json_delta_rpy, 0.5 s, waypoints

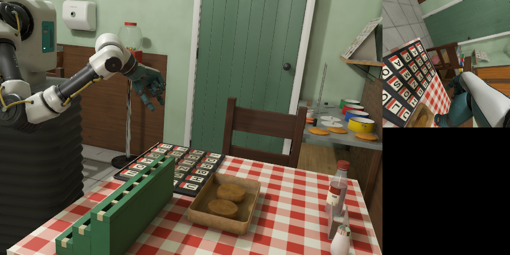R 527 -195 258, 58 -9 -81, 21 98 3, 40, tips 15 8 124, 15 83 125, 6 44 74, -10 40 66, -22 39 60. Base. Camera 722 -1199 498, -8 95 -29, 99 10 7

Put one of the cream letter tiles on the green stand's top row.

{"arm": {"position": {"x": 17.5, "y": 159.3, "z": -109.6}, "rotation": {"roll": 8.1, "pitch": 27.1, "yaw": 2.9}, "grip": 0.32, "thumb": {"thumb_x": 0.1, "thumb_y": 6.5, "thumb_z": 0.0}, "index": {"index_x": 0.1, "index_y": -5.3, "index_z": 0.0}, "middle": {"middle_x": 0.0, "middle_y": 0.0, "middle_z": 0.6}, "ring": {"ring_x": 0.0, "ring_y": 1.0, "ring_z": 0.0}, "little": {"little_x": 1.0, "little_y": 0.0, "little_z": 0.0}}, "base": {"forward": 0.0, "left": 0.1, "turn_left": 0.0}}
